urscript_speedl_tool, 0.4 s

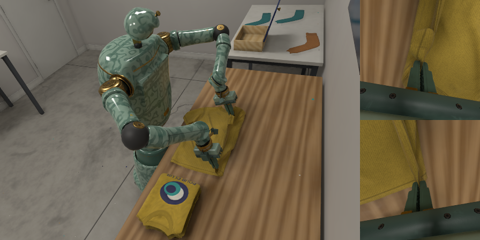R 46 889 666, 29 95 -14, 87 -32 -37, 3. L 165 864 984, 30 94 -16, -87 34 36, 3. Base. Camera 947, -9 66 74, 99 13 0

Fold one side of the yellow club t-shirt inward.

speedl(in_tool([0.004, -0.042, 0.031, -0.17, 0.00, 0.00]), a=5) # right
rq_move(255) # right
speedl(in_tool([0.000, 0.067, 0.044, 0.14, -0.02, 0.01]), a=5) # left
rq_move(255) # left
set_base([0.000, 0.000, 0.000])
